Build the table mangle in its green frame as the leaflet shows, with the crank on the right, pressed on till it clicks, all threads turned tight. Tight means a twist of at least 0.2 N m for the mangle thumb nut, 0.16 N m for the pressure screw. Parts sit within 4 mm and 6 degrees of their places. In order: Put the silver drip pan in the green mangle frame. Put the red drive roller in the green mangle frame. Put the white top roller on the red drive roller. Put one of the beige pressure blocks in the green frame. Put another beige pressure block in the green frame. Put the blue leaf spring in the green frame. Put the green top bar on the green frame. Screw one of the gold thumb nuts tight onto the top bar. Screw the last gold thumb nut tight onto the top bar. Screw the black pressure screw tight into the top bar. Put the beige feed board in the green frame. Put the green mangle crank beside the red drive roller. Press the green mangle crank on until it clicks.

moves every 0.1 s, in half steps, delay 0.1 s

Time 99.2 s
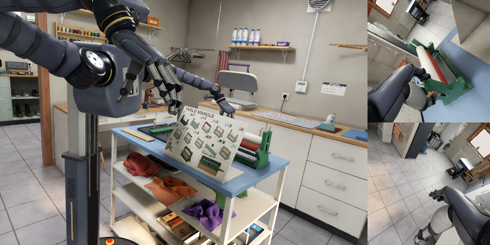C514 R485522365500600500596500473096t515488623i521606624m504606625r487607622l472604602e382481374 L573582593515598512435501576031t515474624i524428625m506428625r490457556l478459551e479514626

Lt500500499
Li500499499m500501500
hold
Li500500499
Li500502500
hold
L500490500
L500476500
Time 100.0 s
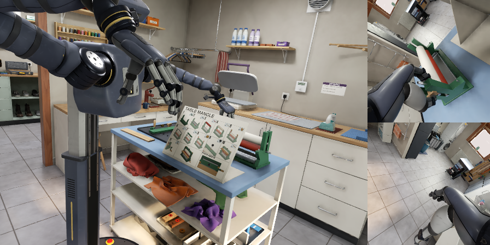C514 R485522365500600500596500473096t515488623i521606624m504606625r487607622l472604602e382481374 L573582593515598512435501576030t515475623i524429624m506429625r490457556l478459551e479514626

L500452500
L500426500t500501501
L498420514500496500500t500505501i500497501m500497500r500500503l500501504
L496438538500488500500t500505501m500496500r500501504l500501503
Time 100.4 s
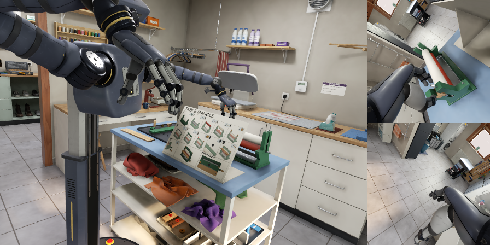C514 R485522365500600500596500474096t515488623i521606624m504606625r487607622l472604602e382481374 L574570593515598512434501575031t515475623i524429624m506429625r490457556l478459551e477513626

L492460568502480498500r500503507l501503504
Re500500500 L484478601504470496500t500502500i500499500r500502504l501502503e456494511
L468496615504464496500i500499500r500500503l501501503
L447514610506458499500t500501500r500500502
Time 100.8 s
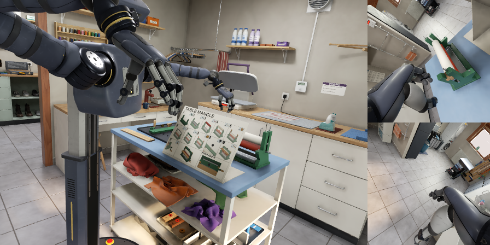C514 R485522365500600500596500474096t515488623i521606624m504606625r487607622l472604602e382481374 L571562610514598516422501562039t515480624i524427625m506426625r490459562l479462557e470510628

L426530600508456501500r500500502l500500502
L413538586508456501500r500500502
L408544578508456501500r500500502
L406546576508456501500r500501501l500499501e430468494
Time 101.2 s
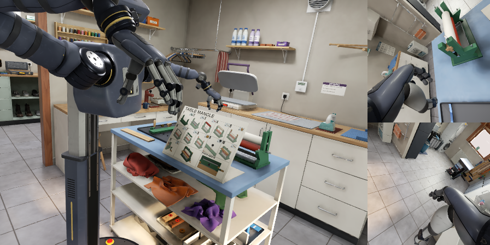C514 R485522365500600500596500474096t515488623i521606624m504606625r487607622l472604602e382481374 L554569632507597525406498534039t515480624i524426625m506426625r490459565l478462559e454506630

L406546578508456501500r500501501e434478492
L408546578508458501500
L408548578508458501500
L406548580508456501500
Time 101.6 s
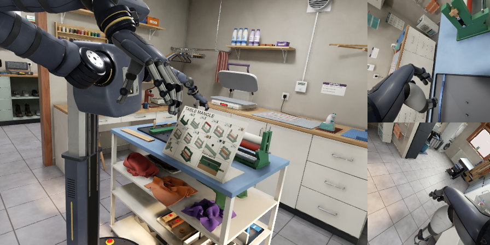C514 R485522365500600500596500474096t515488623i521606624m504606625r487607622l472604602e382481374 L533579649497595531400497502040t515480624i524426625m506426625r490460566l478461560e439500628

L406546580508456501500e457518493
L408544578508456501500e457530493
L408546580508456503500e464534494
L406546580510456503500
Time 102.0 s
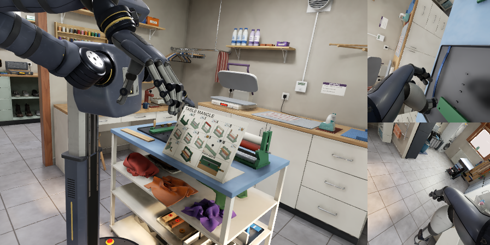C514 R485522365500600500596500474096t515488623i521606624m504606625r487607622l472604602e382481374 L512589666486593534405497469040t515480624i524426625m506426625r490460566l478461560e430503626

L406546580510456501500
L408546580508456501500
L417546571508460501500
L431544558506468501500
